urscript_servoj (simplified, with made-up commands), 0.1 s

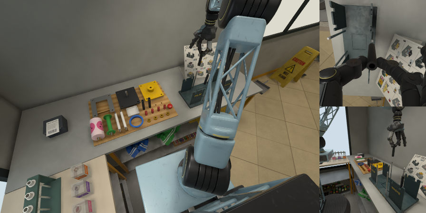R joints 33 36 6 75 -4 70 -32, 729 -386 370, -1 0 -100, 100 8 -1, 12, tips 0 -20 175, 30 99 175, 0 15 177, -30 99 175. Torso joints 545. Base. Head -19 53. Camera 10 178 888, 57 -20 -80, -33 -94 0
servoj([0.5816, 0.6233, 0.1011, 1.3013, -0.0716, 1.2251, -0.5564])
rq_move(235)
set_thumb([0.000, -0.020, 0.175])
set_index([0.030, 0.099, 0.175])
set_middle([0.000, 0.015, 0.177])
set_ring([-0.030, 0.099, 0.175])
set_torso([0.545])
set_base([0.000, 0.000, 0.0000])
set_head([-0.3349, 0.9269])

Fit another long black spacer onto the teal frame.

servoj([0.5810, 0.6283, 0.0996, 1.3131, -0.0738, 1.2053, -0.5563])
rq_move(255)
set_thumb([0.000, -0.003, 0.168])
set_index([0.030, 0.098, 0.175])
set_middle([0.000, -0.012, 0.164])
set_ring([-0.030, 0.098, 0.175])
